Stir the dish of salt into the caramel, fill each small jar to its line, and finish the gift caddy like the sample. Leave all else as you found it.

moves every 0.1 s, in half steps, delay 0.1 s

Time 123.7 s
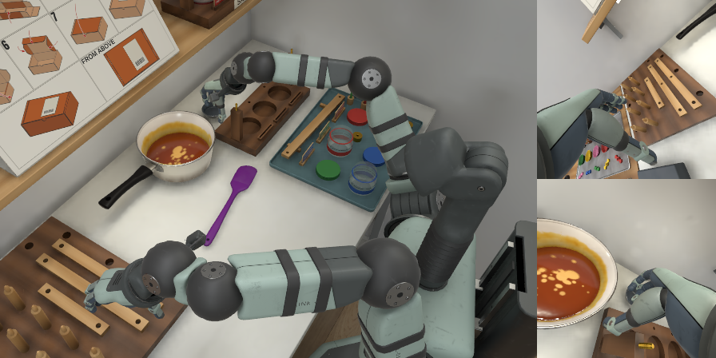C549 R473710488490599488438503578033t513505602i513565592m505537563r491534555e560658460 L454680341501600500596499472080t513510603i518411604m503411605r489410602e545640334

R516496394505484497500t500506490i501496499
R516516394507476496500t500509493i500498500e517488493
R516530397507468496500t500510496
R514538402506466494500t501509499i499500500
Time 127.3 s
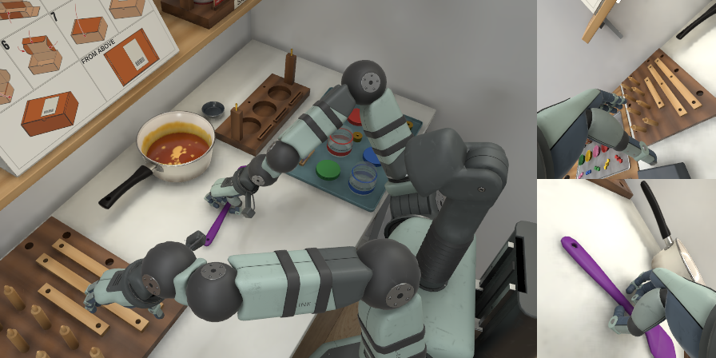C549 R482742435500600500407500536015t514520590i514559591m505537563r491534556e556656454 L454680341501600500596499472080t513510603i518411604m503411605r489410602e545640334

R502502499i500500501
hold
hold
hold
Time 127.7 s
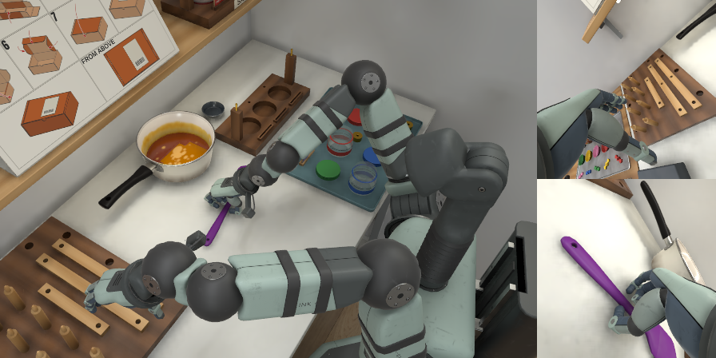C549 R482742435500600500407500537015t514520590i514559591m505537563r491534556e556656454 L454680341501600500596499472080t513510603i518411604m503411605r489410602e545640334

Rt500502500i500499501
Rt500505500i500496501
hold
Ri500496501
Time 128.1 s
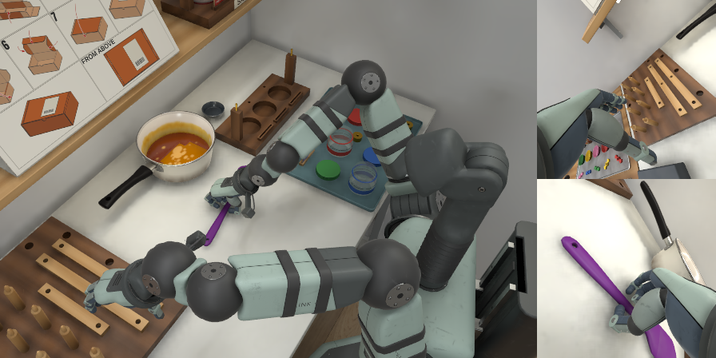C549 R482742435500600500407500537012t514522591i514556591m505537563r491534556e556656454 L454680341501600500596499472080t513510603i518411604m503411605r489410602e545640334

R504502500t500502500i500496501
R504500500t500502500i500496501
Rt500502500i500495501
Rt500503500i500500501
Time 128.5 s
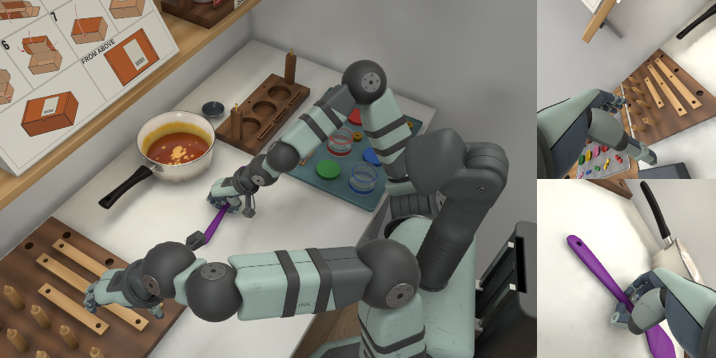C549 R482742436500600500407500536006t514525591i515552592m505537563r491534556e556656454 L454680341501600500596499472080t513510603i518411604m503411605r489410602e545640334

Rt500500499i500499499m500500499r500500499
Rt500502498i500497498m500500497r500500497
R502502499i501496498
Rt501503499i501496499m500500497
